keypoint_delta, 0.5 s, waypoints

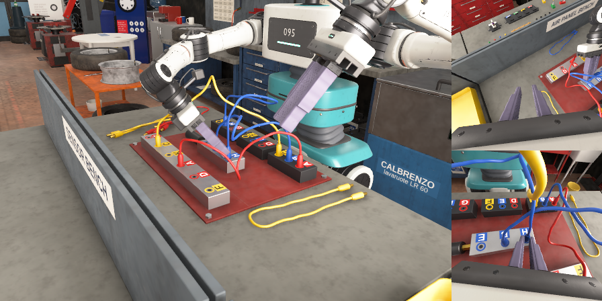R -5 399 902, 62 78 11, 24 -5 -97, 13. L 105 209 604, -56 82 -8, -13 0 99, 30. Base. Camera 1342, 0 41 91, 100 -1 0

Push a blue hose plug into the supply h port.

R500497500503499485497501511 L499500499500500500500501500
